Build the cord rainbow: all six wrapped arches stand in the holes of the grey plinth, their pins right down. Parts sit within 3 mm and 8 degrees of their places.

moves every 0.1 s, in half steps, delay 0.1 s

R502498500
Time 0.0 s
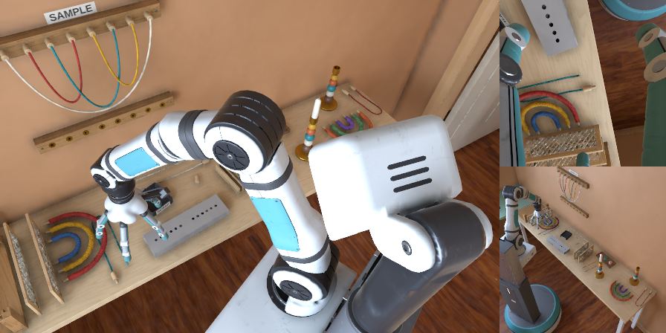C551 R431735382500600500442500418158t500410647i585472647m553573647r447573647l415472647e503607351

Ri502499499l498499499
Ri510497495l490497495
R504498501i519494489l481494489
Ri518494489l482494489
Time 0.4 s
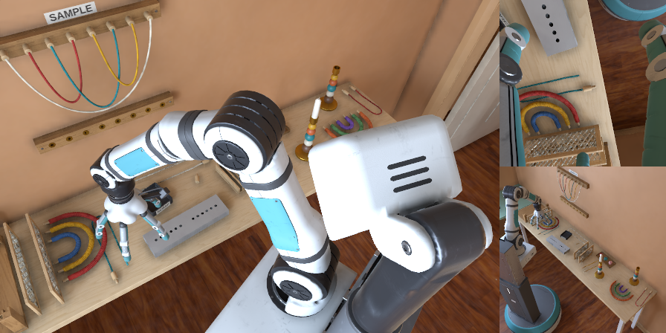C551 R431735382500600500442500418158t500410647i594469642m553573647r447573647l406469642e503607351

Ri516495489l484495489
Ri512496491l488496491
hold
hold
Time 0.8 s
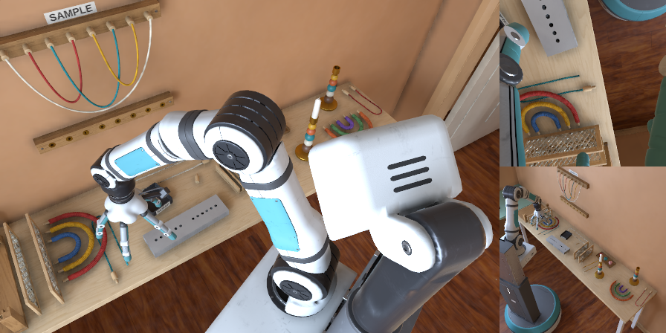C551 R431735382500600500442500418158t500410647i612464630m553573647r447573647l388464630e503607351

hold
B499498500
B497492500
B493484500
B490475500
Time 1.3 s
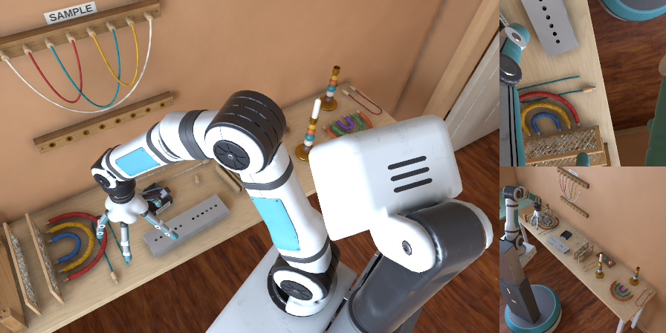C551 R433736383500600500443500418158t500410647i613463629m553573647r447573647l387463629e506607353

B487467500
B484461500
B482456500
B480451500
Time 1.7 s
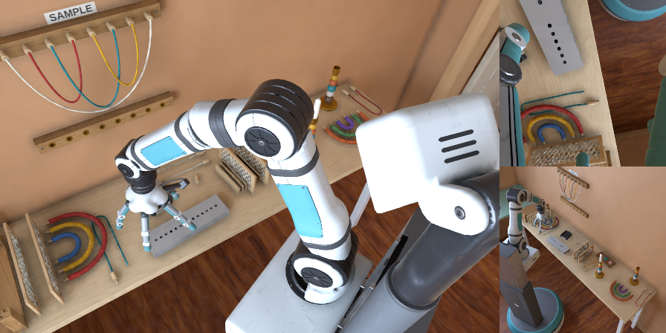C551 R447735392500600500442500418158t500410647i613463629m553573647r447573647l387463629e521607363

B479447500
B477444501
B477442501
B476441500
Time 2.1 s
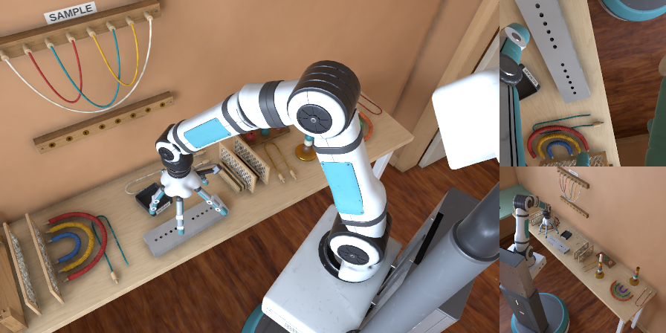C551 R471735408500600500443500418158t500410647i613463629m553573647r447573647l387463629e543607377

B476442500
B477444500
B479447500
B480451500
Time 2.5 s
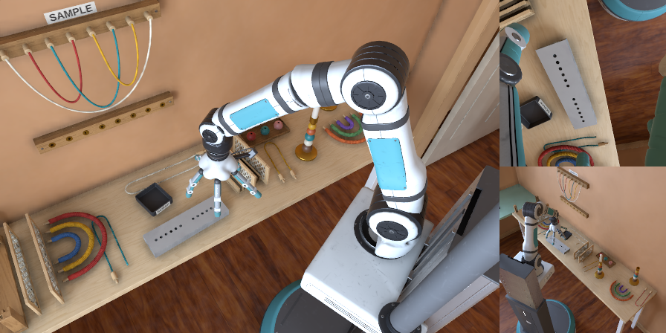C551 R491735421500600500443500418158t500410647i613463629m553573647r447573647l387463629e566607392

B482455500
B484461500
B487468500
B490476500
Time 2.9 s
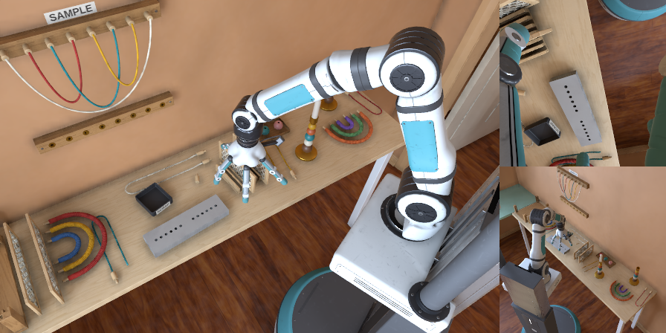C551 R508735432500600500443500418158t500410647i613463629m553573647r447573647l387463629e581607402

B493483500
B497491500
hold
hold
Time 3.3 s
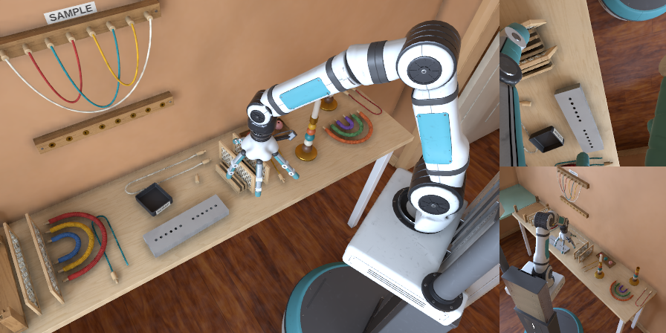C551 R514735436500600500443500418158t500410647i613463629m553573647r447573647l387463629e586607405

hold
hold
hold
R507496507500508500500t500502500m499499500r501499500
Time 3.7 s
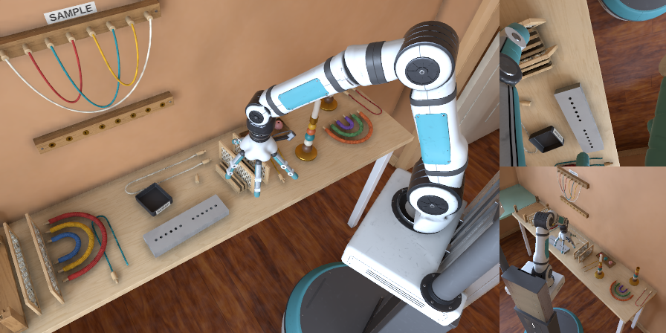C551 R513735435500600500443500418158t500410647i613463629m553573647r447573647l387463629e586607405

R508494513500516498500t500505500m497496500r503496500
R511492519500524498500t500508500m495493500r505493500
R513490522500530498500t500510500m494492500r506492500
R518488526500534498500t500510500m494492500r506492500
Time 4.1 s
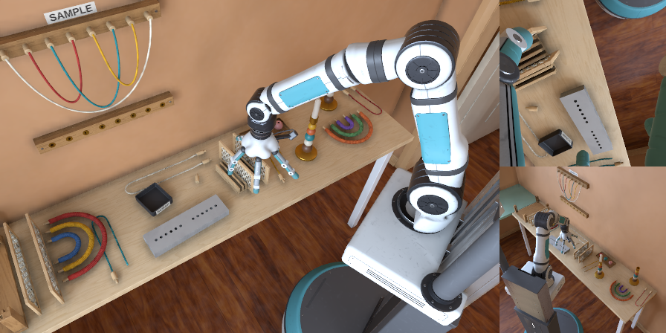C551 R515734438502600500432501427149t500417647i613463629m549567647r451567647l387463629e586607406

R520488528501536496500t500508500m494492500r506492500
R520488528501538496500t500506500m494491500r506491500
R520490526501538496500t500505500m494491500r506491500
R522490527499536496500t500506500m494491500r506491500
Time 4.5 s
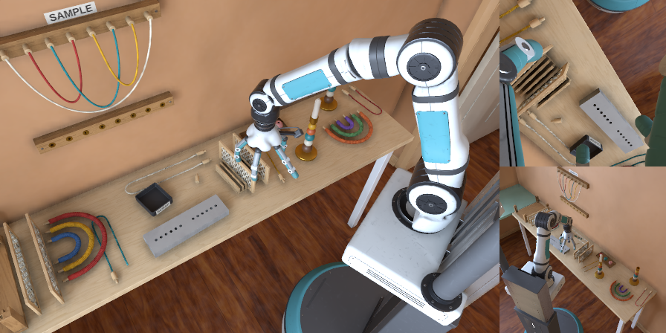C551 R519732445505600499412504452123t500428647i613463629m540555647r460555647l387463629e588607407

R524488527499536496500t500507500m494491500r506491500
R524488527501538496500t500507500m493491500r507491500
R522488525502538498500t500508500m493491500r507491500
R522490525502536498500t500508500m493491500r507491500
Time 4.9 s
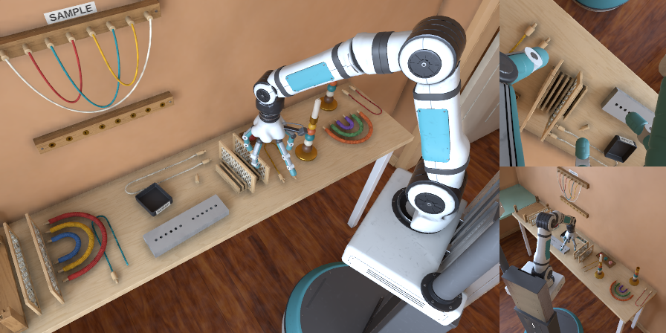C551 R523730450507600498403506476103t500436647i613463629m534546647r466546647l387463629e589607409

R522490527501536496500t500508500m493491500r507491500
R522490529499538496500t500508500m493491500r507491500
R522490527499538496500t500509500m493490500r507490500
R522488527501536496500t500510500m493490500r507490500
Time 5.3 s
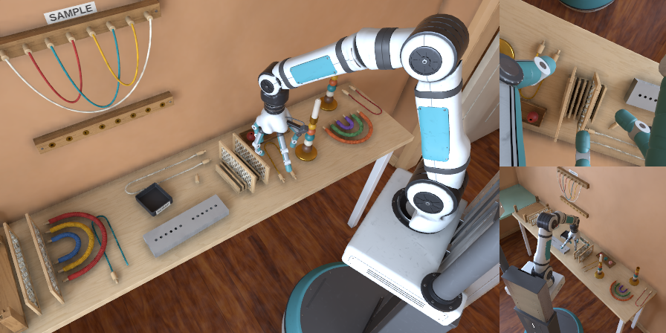C551 R527728456509600496400509504078t500446647i613463629m526535647r474535647l387463629e590607411

R520488529501536496500t500511500m493490500r507490500
R521488531499538496500t500511499m493490499r507490499
R521490531500538498500t500511499m493490499r507490499
R519490534500536498500t500511500m493490500r507490500
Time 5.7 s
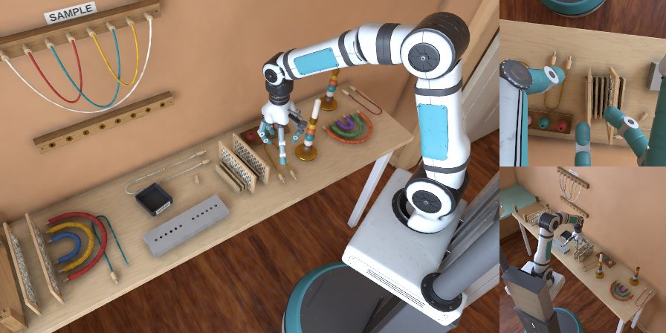C551 R531726463510599494406512532050t500459647i613463629m517524647r483524647l387463629e591607414

R517488536501536496500t500511500m497496500r503496500
R517490536499538496500t500511500m497496500r503496500
R515490538500538498500t500511500
R514490542500536498500t500503499m498497499r502497499
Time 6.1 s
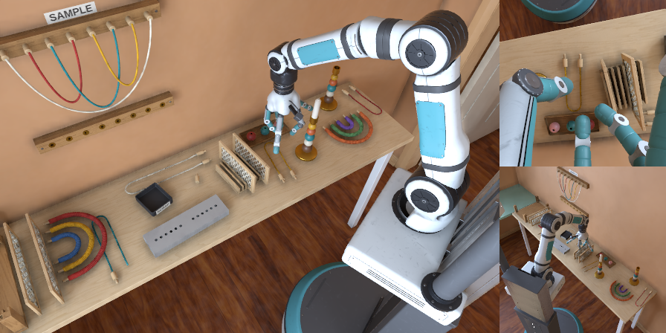C551 R534724470510599490419514557030t500473647i613463629m512517647r488517647l387463629e591609418

R514490542500536498500t500508495i498501502m494491495r506491495l502501502
R514492544500538498500t500502500i500501500m500499500r500499500l500501500
R515490546500538498500i500500499r499502501l500500499
R515490548500536498500t500499503i501499499m502504502l499499499
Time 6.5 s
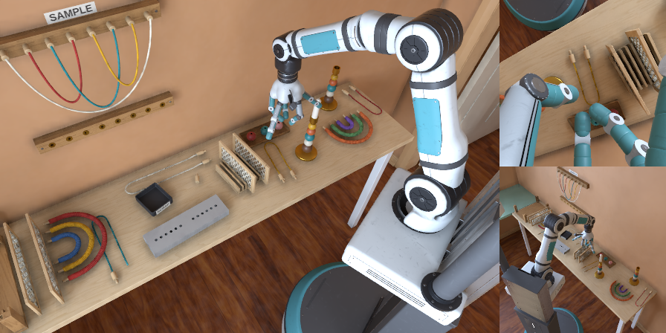C551 R537722480509599487439515578018t500480645i612464630m509512645r491512645l388464630e591611423

R517492550498536498500t500501500i501499499m499500500r501500500l499499499
R517492552498538500500t500509495i497501503m494493496r505493496l503501503
R519494552498538500500t500501500i499500501m500501500r499500500l501500501
R519496552500536498500t500500501i502500498r498502501l498500498
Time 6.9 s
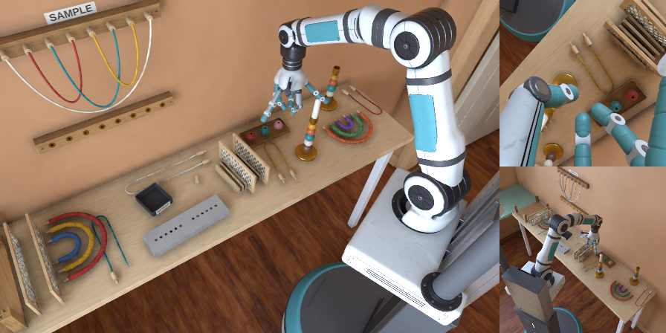C551 R540720491505599484464517592014t500484644i610464632m508511645r492512644l390464632e591614429

R521496552500536498500t500497503
R523496551498538500500i502499498m502502501l498499498
R525498551498538500500i502499498l498499498
R527502551498536498500
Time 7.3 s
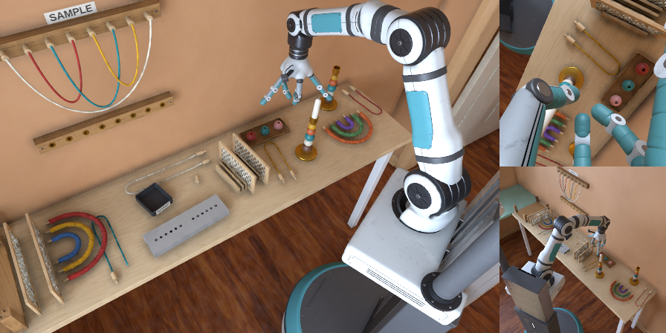C551 R544720503501598481491519598021t500481647i611464631m511515646r489515646l389464631e592617436

R529502548498536498500i501500499l499500499
R531504548498538500500
R533504546500538500500
R536508541500538498500
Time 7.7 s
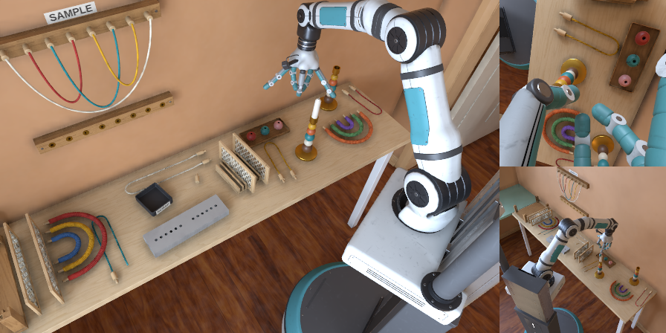C551 R550721514496598479520521596021t500481647i612464630m511515646r489515646l388464630e594621443

R537510537500536498500i502499498l498499498
R539512535500536500500
R541512531500538498500
R542514526500538498500i501500499l499500499
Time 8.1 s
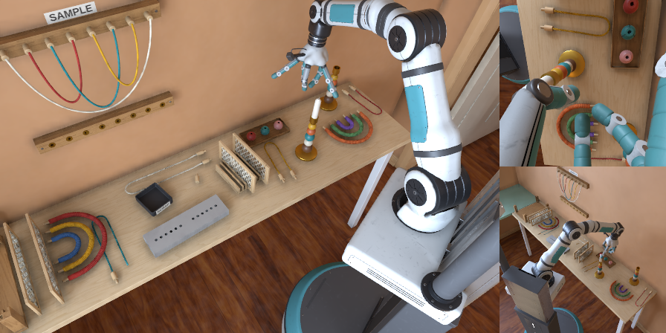C551 R559724524491598481549521584021t500481647i613463629m511515646r489515646l387463629e598624448

R541516522500538498500
R543518516500536498500
R542522512499536496500
R544524510499538496500
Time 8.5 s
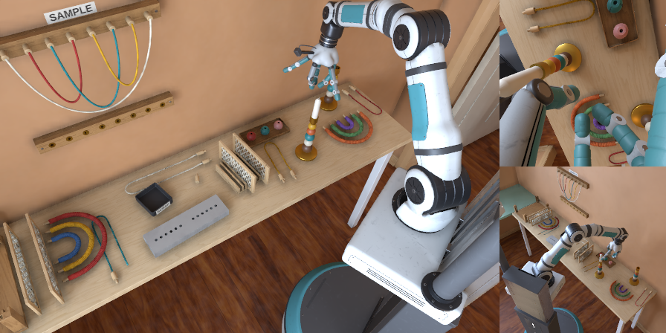C551 R567728528488598483569521569021t500481647i612464630m511515646r489515646l389464631e602625450

R541524506499538496500
R541524504501536496500i502499498
R541526502501536496500
R542528500501538496500
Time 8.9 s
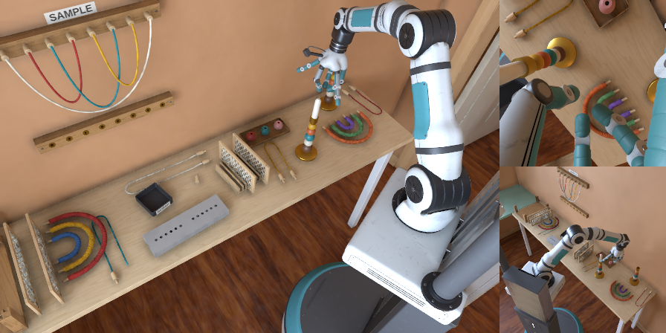C551 R576734530487598486586519547021t500481647i612464630m511515646r489515646l389464631e606625451

R540530498501538496500
R538528499501536496500
R538530499501536496500
R538532499501536496500
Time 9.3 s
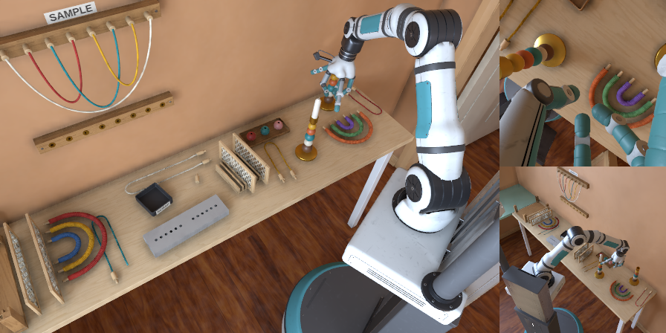C551 R584741531486599491597516520021t500481647i613463629m511515646r489515646l389464631e609625452

R536532499501538496500
R535532501501538496500
R535532503504536497500
R533534504504536497500
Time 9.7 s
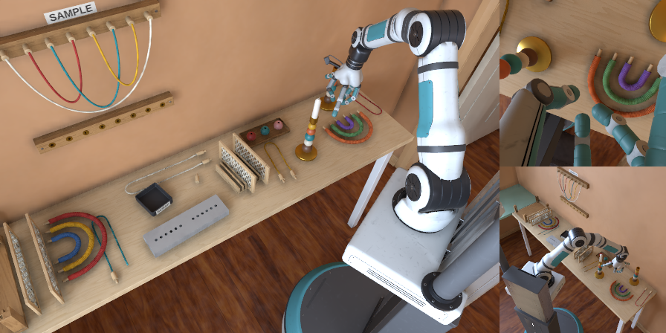C551 R592748532487599495599513492021t500481647i613463629m511515646r489515646l389464631e612626453

R533534504502538498500
R533534505502538498500
R533534507504536497500
R532536510504536497500
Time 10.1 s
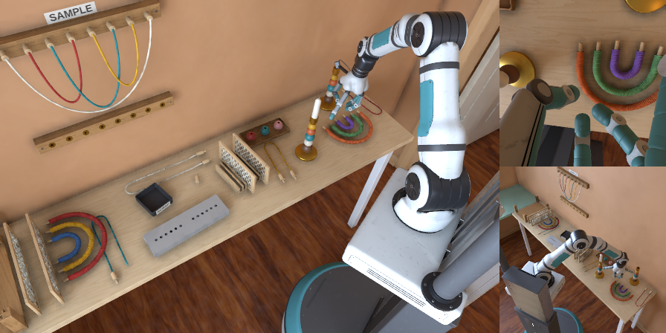C551 R599757534488599500593512464021t500481647i613463629m511515646r489515646l389464631e614629456

R532536510502538498500
R530538512502538498500
R530540512504536499500
R532542510504536499500
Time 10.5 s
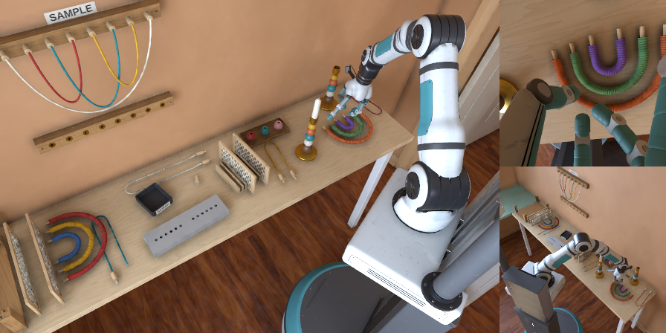C551 R606765537490599505579511440021t500481647i613463629m511515646r489515646l389464631e616634460

R530544512504538499500
R528546512504536499500
R526546511504530501500
R517534506504518501500
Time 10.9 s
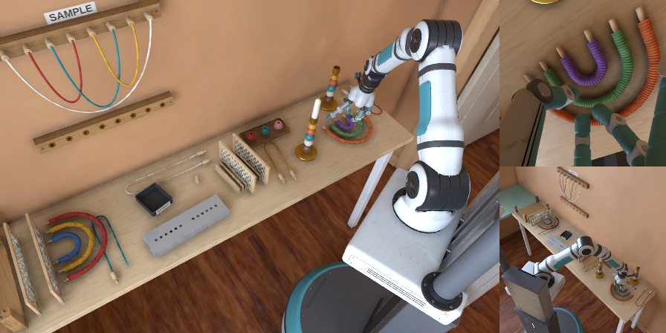C551 R613776540492599510560513421021t500481647i613463629m511515646r489515646l389464631e619640465

R506522501502508500500
R502508498
hold
hold
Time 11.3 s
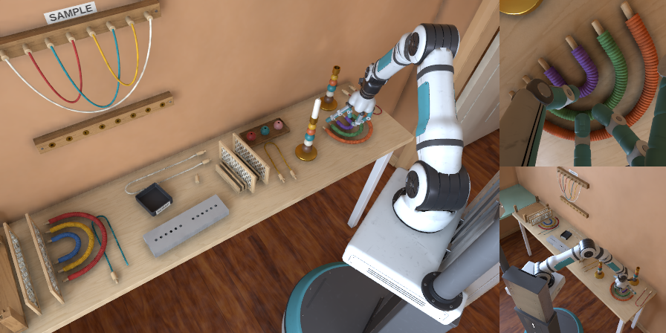C551 R614780541492599511555514417021t500481647i613463629m511515646r489515646l389464631e619642466

R500498498
hold
R499496496
hold
R499496496
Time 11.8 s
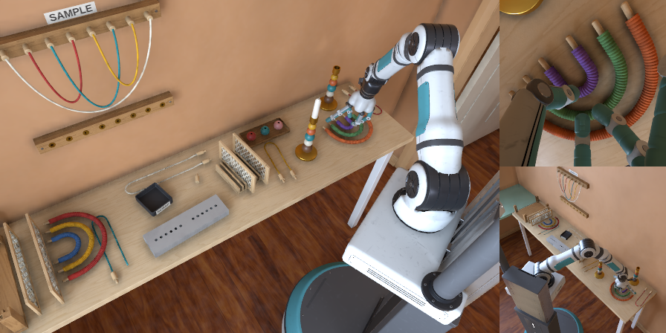C551 R614780541492599511555514418021t500481647i613463629m511515646r489515646l389464631e619642466

hold
hold
R501516496500502500500
R501534496
R499538496
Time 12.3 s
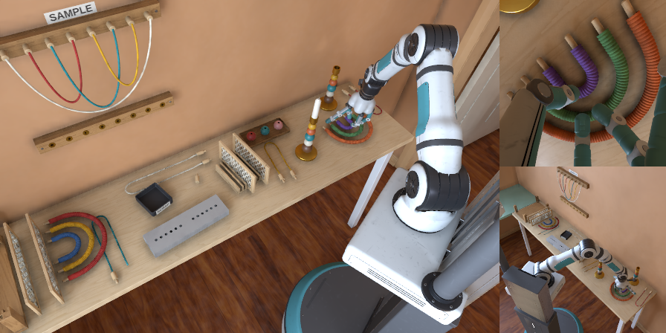C551 R614785541492599511554513417021t500481647i613463629m511515646r489515646l389464631e619644468

R500532498
R500526498
R502518498
R501514496
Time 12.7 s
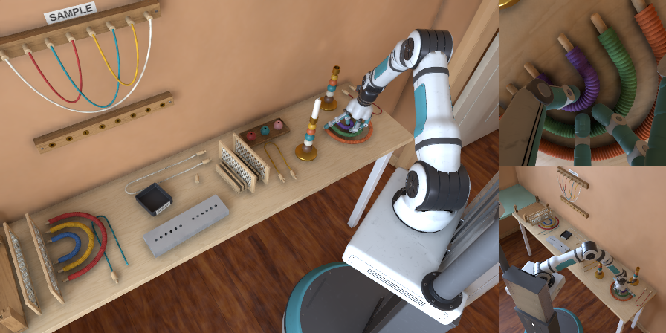C551 R614791541492599511554513417021t500481647i613463629m511515646r489515646l389464631e619649470

R502510498
R500508498
Rt500504500m499499501r502499501
R499506496t500506500m498497501r502498501
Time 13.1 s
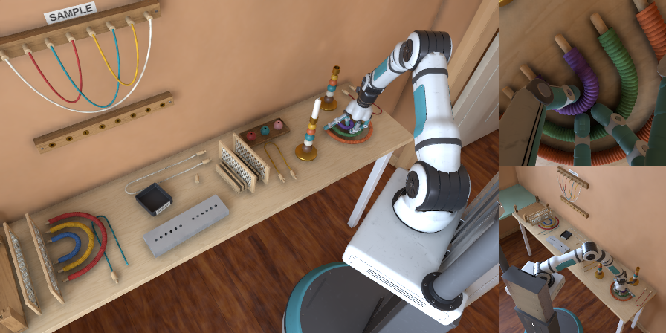C551 R614791541493599511554513417019t500482647i613463629m510514646r490513646l389464631e619650470

Rr502498501
Rt500502500m498497501r503497501
Rt500504498i499500501m499500500r501500500l499500499
Rt500505497i497501503m499499499r501500499l501500501
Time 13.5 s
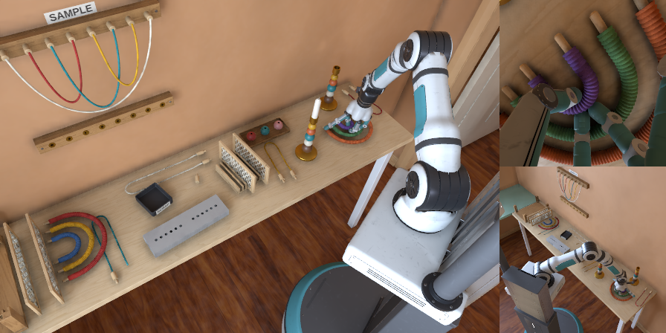C551 R614791541493599511554513417013t500484648i613463629m509511647r491511647l389464631e619649470

Ri496502504m499500499l502501502
Ri495502504l503501502
R500500498i496501503r501499499l503501502
R500490498
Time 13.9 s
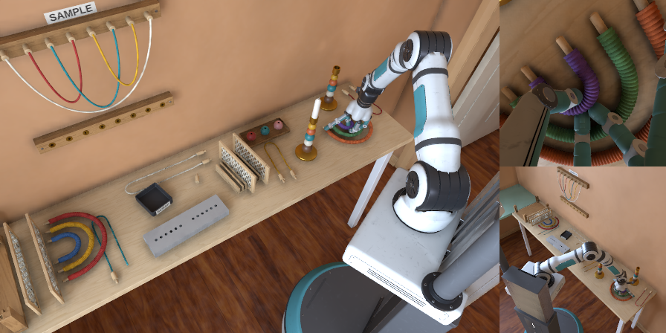C551 R614791541493599511554513417013t500486647i607465634m509512646r491512646l393465634e619649470

R499476496t500503498i495501504l505501504
R500458498
R500450498i495502503m499498499
R500448498i498501501
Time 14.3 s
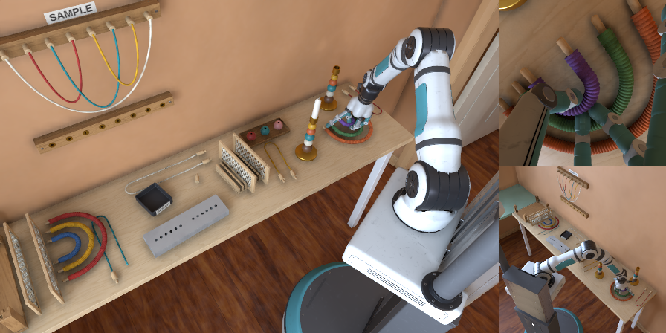C551 R614784541492599511554514417013t500486646i603466638m509512646r491512646l397466637e619644468

R500462498
R499482496
hold
R502498498
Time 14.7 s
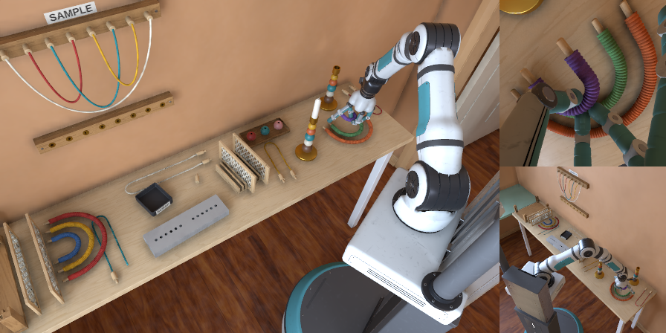C551 R614779541492599511554514417013t500486646i602467638m509512646r491512646l398466638e619641466

hold
hold
R483486496500496498500
R461476497495492497500t500502499i500500501m499497498l499500499
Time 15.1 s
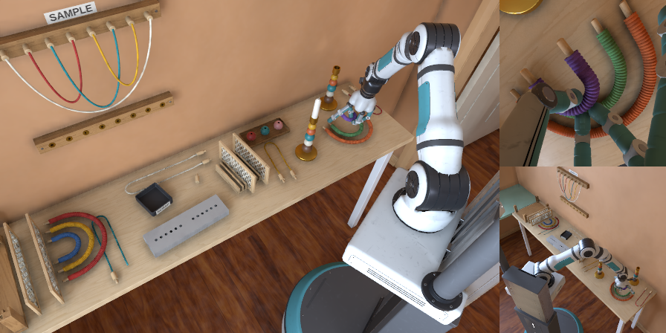C551 R613779541493599511555513418013t500486646i602467638m509512646r491512646l398466638e618641465

R433476495493484495500
R412480492491476491500
R400482490488470488500i502499498r501498499l501501501
R399484486488468486500
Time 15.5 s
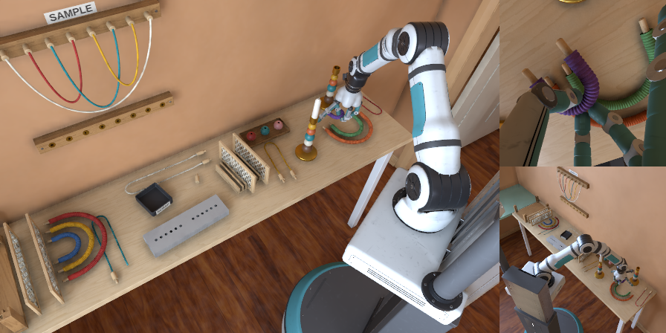C551 R595774539498600503569503427013t500485646i603467638m509511646r491512646l397467637e608641464

R405484483490468485500
R411482482492468485500
R419480483494468485500
R429480484494466485500
